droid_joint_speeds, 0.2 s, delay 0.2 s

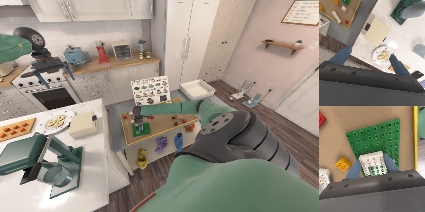R joints 31 53 -55 103 54 -81 -17, 661 -352 34, 1 0 -100, -86 51 0, 62. L joints 97 18 -89 75 -84 95 -122, 900 -37 533, 0 0 -100, 0 100 0, 110. Torso joints 866. Camera 125 -62 850, 52 -51 -69, -70 -71 1

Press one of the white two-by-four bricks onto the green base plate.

[0.01, -0.01, -0.01, -0.01, -0.01, -0.04, 0.00, 0.34, 0.00, 0.00, 0.00, 0.00, 0.00, 0.00, 0.00, 0.00, 0.001]
